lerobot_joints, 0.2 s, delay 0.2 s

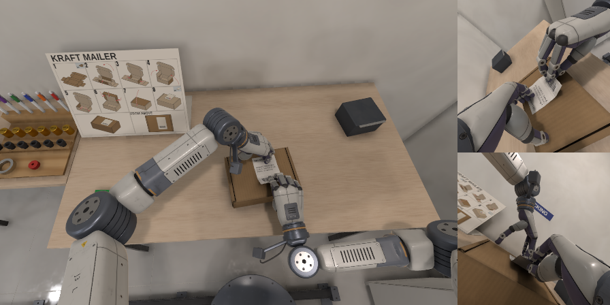R joints 44 33 -101 117 126 88 -79, 479 -47 101, 80 8 -59, 59 6 81, 0, tips 15 41 124, 21 54 127, 4 54 125, -13 48 121, -27 50 109. L joints 60 23 -68 83 77 -67 -32, 554 8 89, 1 9 -100, -12 99 9, 80, tips 15 1 124, 20 -95 125, 4 -93 125, -12 -95 121, -27 -94 107. Torso joints 722. Base. Camera 253 86 728, 47 -1 -88, -5 -100 -2
{"right_j1.pos": 43.5, "right_j2.pos": 33.2, "right_j3.pos": -101.1, "right_j4.pos": 117.4, "right_j5.pos": 126.4, "right_j6.pos": 88.2, "right_j7.pos": -79.4, "right_grip.pos": 0, "right_thumb_x.pos": 15.2, "right_thumb_y.pos": 40.9, "right_thumb_z.pos": 124.0, "right_index_x.pos": 21.3, "right_index_y.pos": 54.0, "right_index_z.pos": 126.7, "right_middle_x.pos": 4.1, "right_middle_y.pos": 54.1, "right_middle_z.pos": 125.3, "right_ring_x.pos": -12.9, "right_ring_y.pos": 48.1, "right_ring_z.pos": 121.1, "right_little_x.pos": -27.0, "right_little_y.pos": 49.9, "right_little_z.pos": 109.1, "left_j1.pos": 60.3, "left_j2.pos": 23.1, "left_j3.pos": -67.8, "left_j4.pos": 83.3, "left_j5.pos": 77.4, "left_j6.pos": -67.4, "left_j7.pos": -32.4, "left_grip.pos": 83, "left_thumb_x.pos": 15.2, "left_thumb_y.pos": 1.2, "left_thumb_z.pos": 124.3, "left_index_x.pos": 20.3, "left_index_y.pos": -94.8, "left_index_z.pos": 125.4, "left_middle_x.pos": 4.0, "left_middle_y.pos": -93.0, "left_middle_z.pos": 125.0, "left_ring_x.pos": -12.2, "left_ring_y.pos": -95.1, "left_ring_z.pos": 121.2, "left_little_x.pos": -27.4, "left_little_y.pos": -94.5, "left_little_z.pos": 107.2, "t1.pos": 722.2, "forward.pos": 0.0, "left.pos": 0.0, "turn_left.pos": 0.0}

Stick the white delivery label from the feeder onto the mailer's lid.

{"right_j1.pos": 44.8, "right_j2.pos": 33.2, "right_j3.pos": -101.4, "right_j4.pos": 117.5, "right_j5.pos": 127.4, "right_j6.pos": 88.3, "right_j7.pos": -79.1, "right_grip.pos": 28, "right_thumb_x.pos": 15.1, "right_thumb_y.pos": 23.2, "right_thumb_z.pos": 123.9, "right_index_x.pos": 21.4, "right_index_y.pos": 65.7, "right_index_z.pos": 125.4, "right_middle_x.pos": 4.1, "right_middle_y.pos": 65.5, "right_middle_z.pos": 125.0, "right_ring_x.pos": -12.8, "right_ring_y.pos": 61.3, "right_ring_z.pos": 120.9, "right_little_x.pos": -27.0, "right_little_y.pos": 67.7, "right_little_z.pos": 109.1, "left_j1.pos": 60.3, "left_j2.pos": 22.7, "left_j3.pos": -68.3, "left_j4.pos": 82.5, "left_j5.pos": 77.0, "left_j6.pos": -67.7, "left_j7.pos": -32.4, "left_grip.pos": 86, "left_thumb_x.pos": 15.1, "left_thumb_y.pos": 0.9, "left_thumb_z.pos": 124.3, "left_index_x.pos": 21.3, "left_index_y.pos": -94.7, "left_index_z.pos": 126.2, "left_middle_x.pos": 3.0, "left_middle_y.pos": -99.0, "left_middle_z.pos": 126.0, "left_ring_x.pos": -12.1, "left_ring_y.pos": -95.2, "left_ring_z.pos": 121.2, "left_little_x.pos": -27.9, "left_little_y.pos": -95.5, "left_little_z.pos": 106.7, "t1.pos": 722.7, "forward.pos": 0.0, "left.pos": -0.2, "turn_left.pos": 0.0}
